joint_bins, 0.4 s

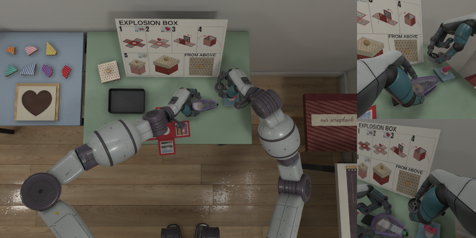R joints 87 30 -26 97 -127 83 -140, 870 -130 98, -3 46 -89, 100 7 0, 23, tips 21 28 153, 23 85 155, 9 56 79. L joints 139 40 -116 105 63 -23 93, 806 -30 45, -7 -63 -78, -99 13 -1, 29, tips 22 -23 153, 23 -89 154, 9 -56 79. Torso joints 270. Base. Camera 592 54 1317, 12 0 -99, -2 -100 0

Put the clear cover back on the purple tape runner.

128 128 128 128 128 128 128 16 128 128 128 128 128 128 128 128 128 121 130 132 129 116 128 133 31 128 128 128 128 128 128 128 128 128 128 128 128 128
